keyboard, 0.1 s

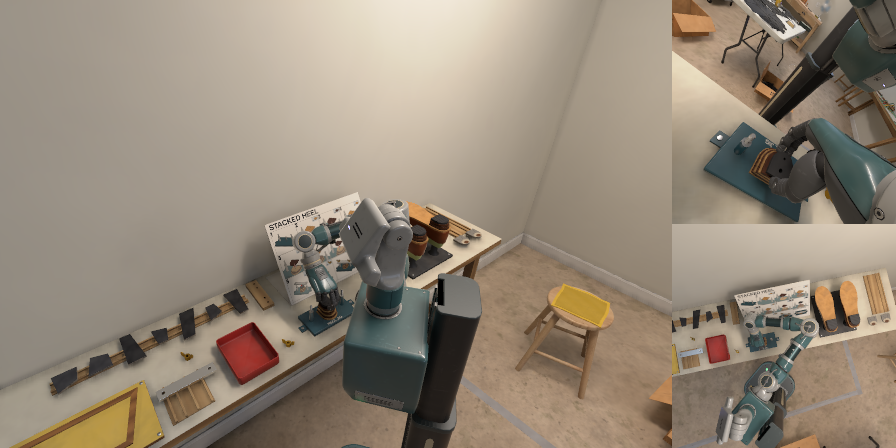R -19 874 900, 1 100 -1, 62 -1 -78, 34, tips 14 19 125, 24 67 125, 6 68 125, -10 43 56, -22 41 51. Base. Camera 937, 1 53 85, 100 -1 0

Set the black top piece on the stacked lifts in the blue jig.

> r2 x15
